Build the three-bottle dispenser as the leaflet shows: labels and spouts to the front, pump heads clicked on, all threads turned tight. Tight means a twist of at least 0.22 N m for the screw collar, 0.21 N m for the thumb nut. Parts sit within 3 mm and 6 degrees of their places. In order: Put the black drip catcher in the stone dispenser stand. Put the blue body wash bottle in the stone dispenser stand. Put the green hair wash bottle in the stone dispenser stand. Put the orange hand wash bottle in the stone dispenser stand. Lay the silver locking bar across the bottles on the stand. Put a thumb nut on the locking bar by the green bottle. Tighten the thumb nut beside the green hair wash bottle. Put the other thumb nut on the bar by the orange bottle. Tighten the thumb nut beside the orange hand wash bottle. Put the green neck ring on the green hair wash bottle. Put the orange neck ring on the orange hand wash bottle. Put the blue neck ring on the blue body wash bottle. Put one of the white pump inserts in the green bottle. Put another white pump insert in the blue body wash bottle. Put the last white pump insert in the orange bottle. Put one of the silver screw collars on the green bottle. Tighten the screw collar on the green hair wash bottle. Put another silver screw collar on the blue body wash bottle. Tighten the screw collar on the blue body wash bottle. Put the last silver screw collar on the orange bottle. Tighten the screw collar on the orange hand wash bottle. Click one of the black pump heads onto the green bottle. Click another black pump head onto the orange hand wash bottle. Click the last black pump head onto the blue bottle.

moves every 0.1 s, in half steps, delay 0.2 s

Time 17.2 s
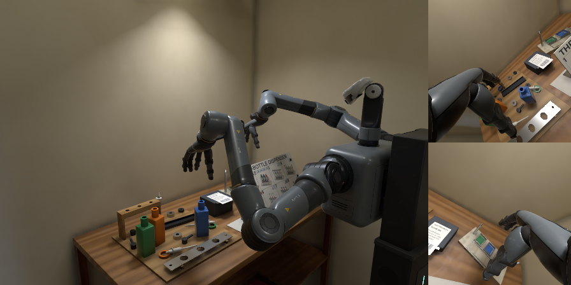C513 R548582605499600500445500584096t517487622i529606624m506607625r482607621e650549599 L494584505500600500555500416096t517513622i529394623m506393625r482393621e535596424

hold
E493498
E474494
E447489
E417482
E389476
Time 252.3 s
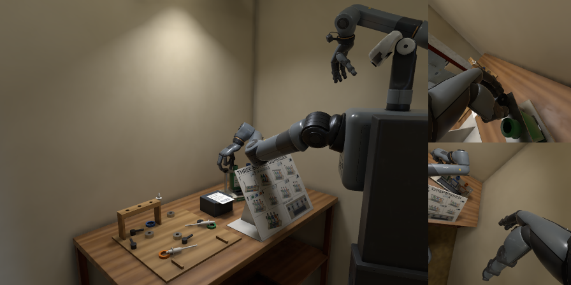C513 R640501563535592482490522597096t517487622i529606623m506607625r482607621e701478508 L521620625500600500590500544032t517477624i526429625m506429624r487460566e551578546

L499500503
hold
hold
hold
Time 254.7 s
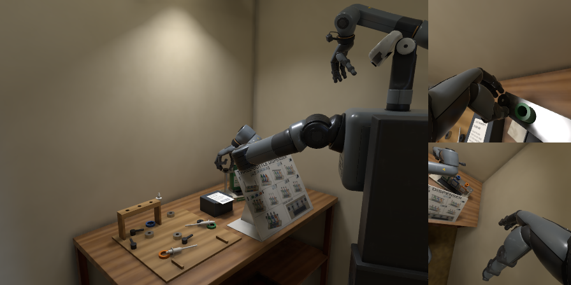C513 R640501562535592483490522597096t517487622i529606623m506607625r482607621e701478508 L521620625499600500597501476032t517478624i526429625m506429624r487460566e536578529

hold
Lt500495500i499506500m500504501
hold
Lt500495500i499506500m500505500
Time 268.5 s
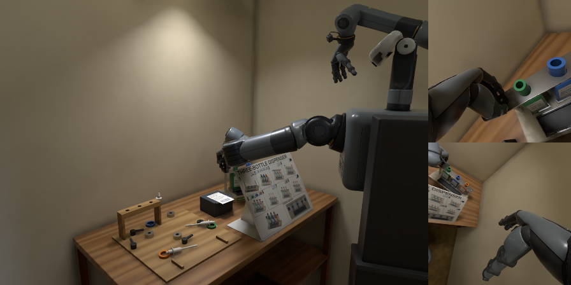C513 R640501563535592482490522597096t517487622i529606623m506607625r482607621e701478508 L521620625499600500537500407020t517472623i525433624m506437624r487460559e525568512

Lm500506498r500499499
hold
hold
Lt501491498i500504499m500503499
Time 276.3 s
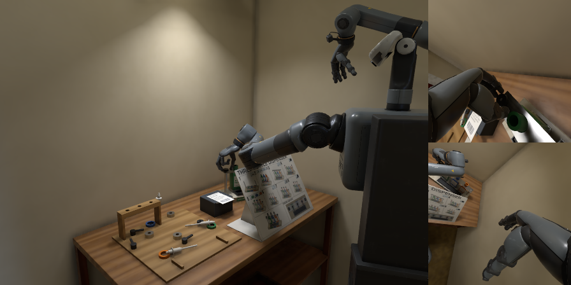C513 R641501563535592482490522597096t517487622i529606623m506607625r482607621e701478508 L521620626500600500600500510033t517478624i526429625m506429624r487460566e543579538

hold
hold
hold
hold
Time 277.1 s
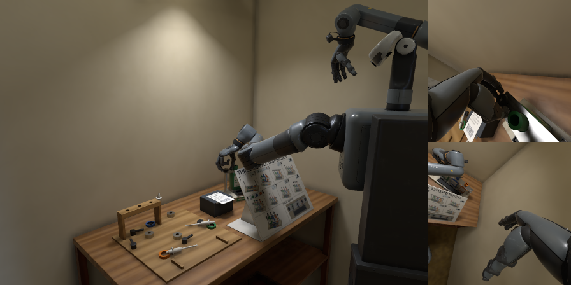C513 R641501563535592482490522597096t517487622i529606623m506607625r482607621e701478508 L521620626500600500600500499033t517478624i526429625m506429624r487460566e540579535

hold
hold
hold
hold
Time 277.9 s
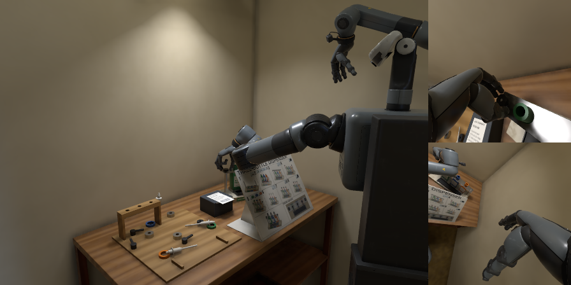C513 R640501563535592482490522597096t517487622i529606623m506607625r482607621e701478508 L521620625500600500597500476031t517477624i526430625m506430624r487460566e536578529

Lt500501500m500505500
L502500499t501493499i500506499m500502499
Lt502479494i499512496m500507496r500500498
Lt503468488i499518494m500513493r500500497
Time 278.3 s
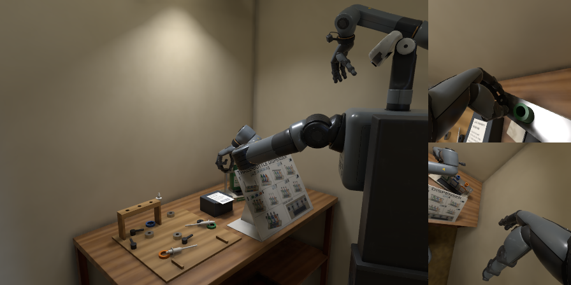C513 R640501563535592482490522597096t517487622i529606623m506607625r482607621e701478508 L521620625499600500597500475025t517475624i525433625m506435625r487460566e535577529

L500500500500520500500t503471489i499517494m500513494
L497500499500558500500t504474491i499516495m500511496r500500497
L497500499500584500500t505474491m500512496r500500497e454468437
L497500499499592498500t505470488i499518494m500513495
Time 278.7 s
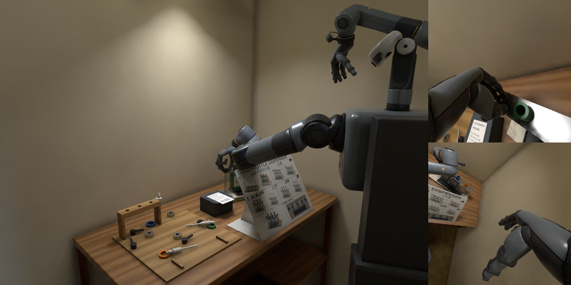C513 R640501563535592482490522597096t517487622i529606623m506607625r482607621e701478508 L521620625500600500595500469020t516472623i525435625m506436624r487460564e534577527

L498500501499572498500t505466486i498520493m500514494r500500497
L501500502500534500500t504465485i498521492m500514493
L501500502r500499497
Lt502468487i498519493m500512494
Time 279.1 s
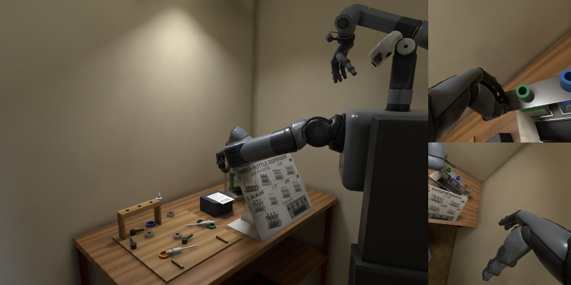C513 R640501563535592482490522597096t517487622i529606623m506607625r482607621e701478508 L521620625500600500561500421019t518472623i525435625m506438624r487460560e526571515

Lt503465485i498521493m500514494
L501500502502514499500r500499499
L500502500500538500500
L500502500500542500500i498521492r500499499
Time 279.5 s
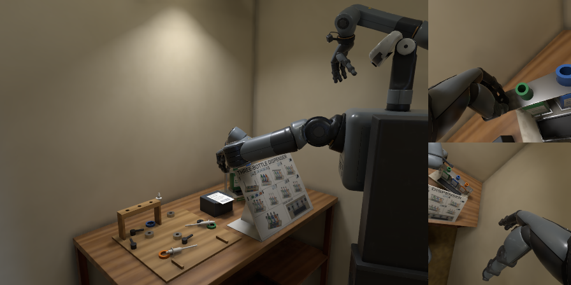C513 R640501563535592482490522597096t517487622i529606623m506607625r482607621e701478508 L521620625500600500558500418019t518472623i525435625m506438624r487459558e526571515

L501500502500524500500t502468487i498520493m500512494r500499499
L501500502t502467486m500513494
Lt503465485i498521492m500513493
hold
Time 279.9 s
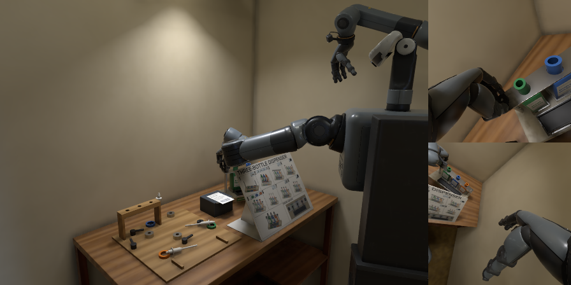C513 R640501563535592482490522597096t517487622i529606623m506607625r482607621e701478508 L521620625499600500537501407019t518472623i525434625m506438624r486457556e525568512

L501502502500510500500
L501502502499526498500
L503500501499528498500
L503500501500516500500
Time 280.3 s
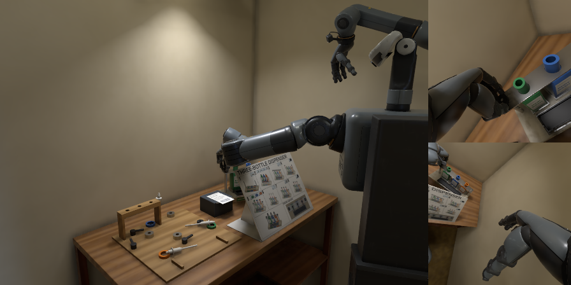C513 R640501563535592482490522597096t517487622i529606623m506607625r482607621e701478508 L521620625500600500532501405019t518472623i525435625m506438624r486457556e524568512

hold
L503500501
hold
L503500501500508500500
L503500501500520500500t502465485m500512494
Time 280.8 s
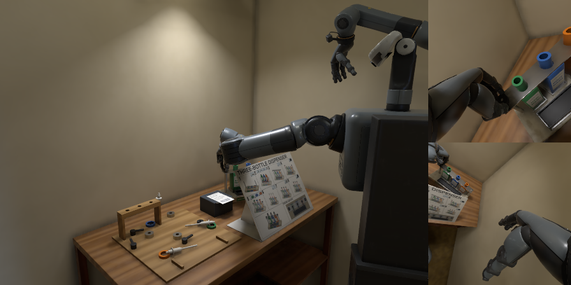C513 R640501563535592482490522597096t517487622i529606623m506607625r482607621e701478508 L521620625500600500522501403019t518472623i525435625m506439623r486457556e524567511

L503500501500522500500e496484500
hold
hold
hold
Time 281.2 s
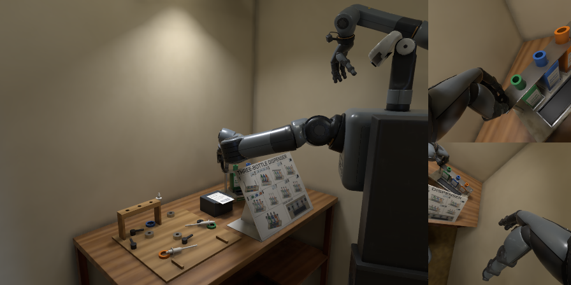C513 R640501563535592482490522597096t517487622i529606623m506607625r482607621e701478508 L521620625500600501512501401019t518471623i525434625m506439623r486457556e523565511

Lt500482495i499511497m500506498
Lt500499500i500501500m500501500
Lt500501500i500499500m500499500
L503502501498494501500t500501500i500499500m500498500
L502502499498464501500t500501500i500498500m500498500
L502500499500432500500t500502500i500497500m500497500
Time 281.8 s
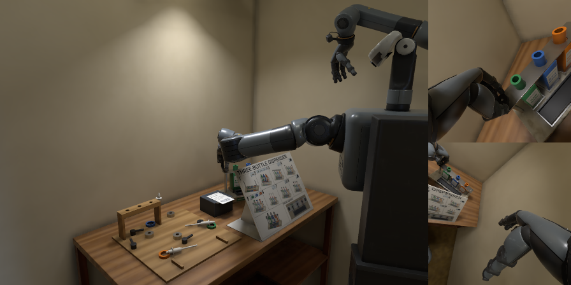C513 R640501563535592482490522597096t517487622i529606623m506607625r482607621e701478508 L521620625500600501511501401022t519474624i525433625m506438624r486457556e523564511

L503500501502416499500t499505500i500495500m500493500r500501504
L501498502501410502500i500497499m500493500r500503506
L501498502501408502500t499502499r500502507
L503498501501410502500t499500500m500499501r500501506
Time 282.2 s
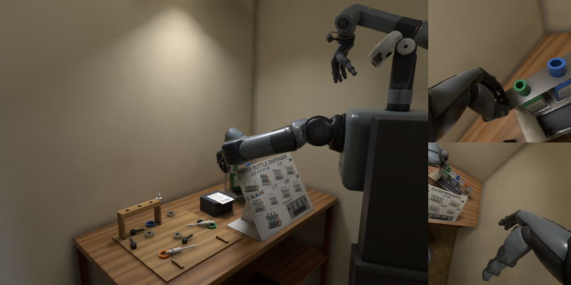C513 R641501563535592482490522597096t517487622i529606623m506607625r482607621e701478508 L521620625500600500551500414029t518476624i526430625m506433624r486457557e525569514

L502498499501410502500r500500504
L502498499501410502500t500499500r500500503
L502498499499410503500e558514579
L502498499499416503500
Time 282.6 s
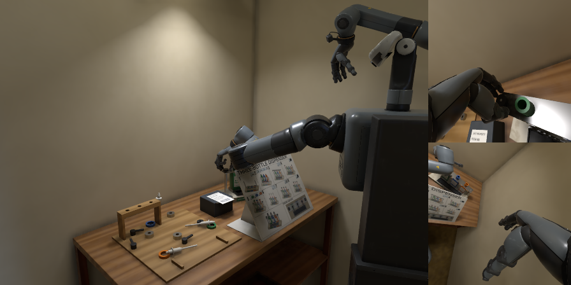C513 R640501563535592482490522597096t517487622i529606623m506607625r482607621e701478508 L521620625501600500594500465034t517479624i526428624m506429625r487460565e533576526

L502496499499448503500
L502498499498482501500
hold
hold
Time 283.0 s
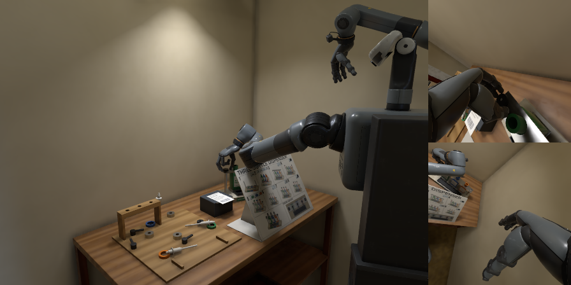C513 R641501563535592482490522597096t517487622i529606623m506607625r482607621e701478508 L521620626500600500598500519033t517478623i526428624m506429625r487460567e544579539

L500500500500538500500
L499500503500570500500
L499500498500552500500
L501498497500518500500
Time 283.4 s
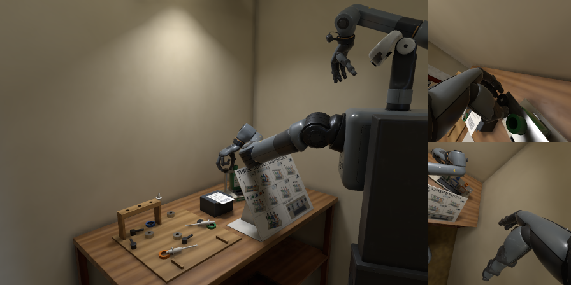C513 R640501563535592482490522597096t517487622i529606623m506607625r482607621e701478508 L521620626500600500599500510033t517478623i526428624m506429625r487460567e542579537

L502500499500504500500
L501500502
Lt500498500i500502500m500504499
Lt500496500i500504500m500506499
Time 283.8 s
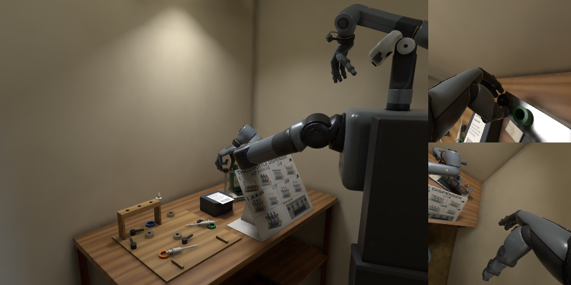C513 R640501563535592482490522597096t517487622i529606623m506607625r482607621e701478508 L521620625500600500599500486033t517478623i526428624m506429625r487460567e537578531

Lm500505500
Lt500496500i500504500m500502500
Lt500497500i500501500m500499500
Lt500495499i500502500m500503499
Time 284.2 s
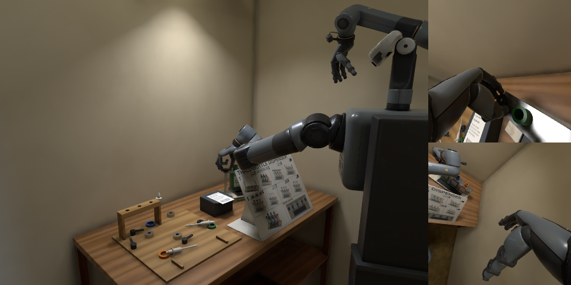C513 R640501563535592482490522597096t517487622i529606623m506607625r482607621e701478508 L521620625500600500599500486026t517474623i526431624m506433625r487460567e537578531

Lt501482495i499509498m500510497r500500498
Lt503470488i499516495m500517493r500500497
L500500500500506500500t504470488i499516495r500500497
L498500501500536500500t503477492i499511496m500511495r500500497e473486470
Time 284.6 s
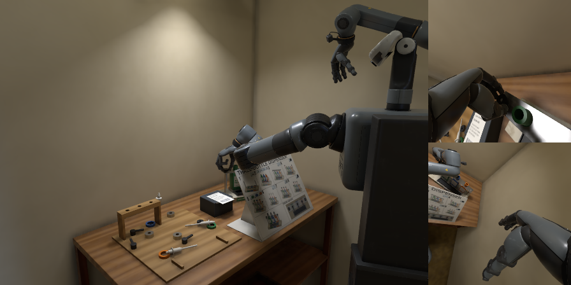C513 R641501563535592482490522597096t517487622i529606623m506607625r482607621e701478508 L521620625500600500599500486022t517472623i525432625m506434624r487460566e537578531

L498500501500562500500t502476491i499512496m500512495r500500497
L498498501500546500500t501473489i499514496m500513494r500500497
L498498501502518499500t499470487i499516495m500515493r500500497
Lt498468486i499517494m500515493
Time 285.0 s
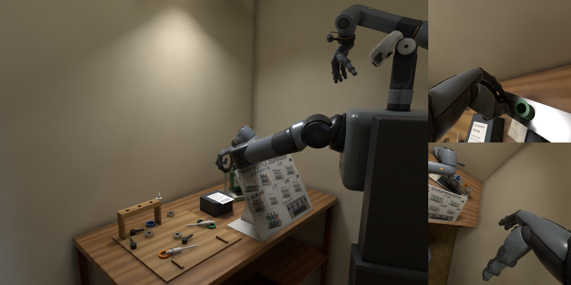C513 R641501563535592482490522597096t517487622i529606623m506607625r482607621e701478508 L521620625499600500593501463020t520471623i525433624m506436624r487460562e533575526

L499498503500502500500r500499497
hold
L499500503500504500500
L499500503500520500500t497468486i499516495r500499499
